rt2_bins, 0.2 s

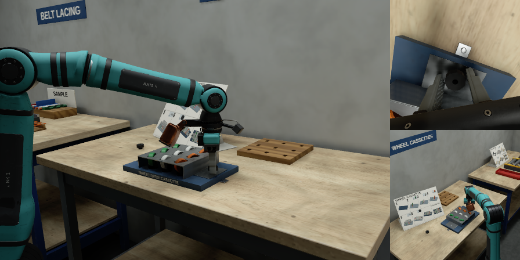R 661 -167 38, 0 0 -100, -57 -82 0, 38. Camera 89 -1094 420, 47 85 -23, 87 -49 -4

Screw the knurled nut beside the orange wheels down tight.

0 128 128 128 129 128 128 166
